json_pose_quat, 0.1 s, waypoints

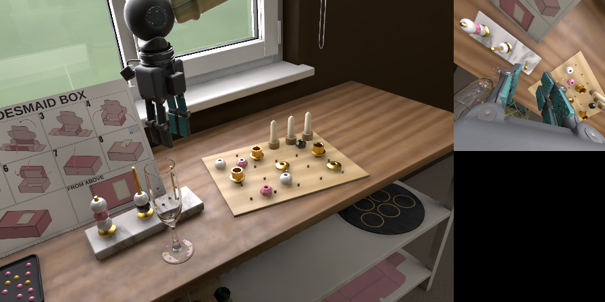R 737 28 959, 0 0 -100, 7 -100 0, 40. Camera 207 423 1286, 59 -62 -51, -75 -65 -8
{"arm": {"position": [0.737, 0.028, 0.959], "rotation": [0.001, -0.999, -0.034, -0.002], "gripper": 0.040}}

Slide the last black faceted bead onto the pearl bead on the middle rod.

{"arm": {"position": [0.722, -0.046, 0.952], "rotation": [0.000, -0.998, -0.056, 0.000]}}
